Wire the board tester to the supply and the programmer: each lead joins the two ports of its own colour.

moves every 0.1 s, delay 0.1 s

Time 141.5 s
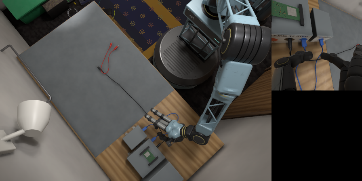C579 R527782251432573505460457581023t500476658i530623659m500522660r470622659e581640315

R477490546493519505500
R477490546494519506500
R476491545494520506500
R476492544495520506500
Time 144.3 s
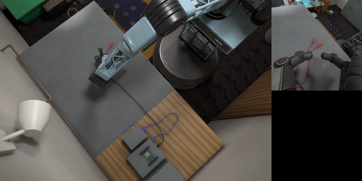C579 R457782367511568572599483501024t500475658i530623658m500523660r470622659e523650346

R487509523499516501500e467514538
R494507514500512501500e477511529
R498505506500507501500e486507519
R499503503500504501500e491504513
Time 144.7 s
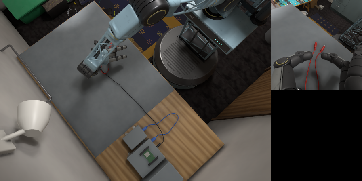C579 R453786375525569568597484480024t500475658i530623658m500523660r470622659e510655360

Re494501510
R501500501
Re497500505
hold
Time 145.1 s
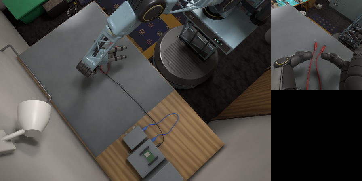C579 R452786375526569568596485478024t500475658i530623658m500523660r470622659e507656365

R500500500
hold
Rt500502500i500502498r500503498
R502503504500501500500t500503500m500497500e496501506
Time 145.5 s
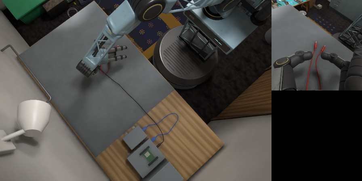C579 R452786375526569568596485478024t500475658i530623658m500523660r470622659e506656365

R504508512501502500500t500506498i500500499m500493497r500500499e492502515
R506515521501503500500t500501500i500502498m500499500r500501499e489504520
R507521528500503500500t500502499i500502498m500496499r500501500
R507523526500503500500t500507497i500501499m500488495r500496504
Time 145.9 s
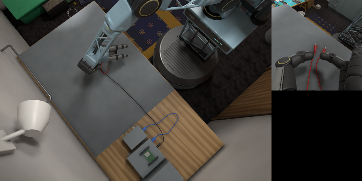C579 R454790381528568568596485475016t500479657i530620661m500519659r470624657e504657370

R506522519500502500500t500501500i500504497m500497500r500499501
R503516510t500498501i500505496m500505502r500501499
R501510504t500496502m500508504
R501505502r500504496
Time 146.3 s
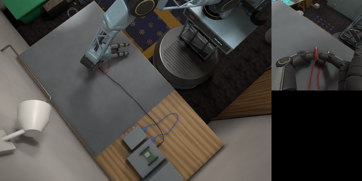C579 R456798388529568567595485473013t500481657i530624658m500517659r470622660e501661373

Rr500503497
Rr500503497
Ri500502498r500504496
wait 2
R500500500
R500502499
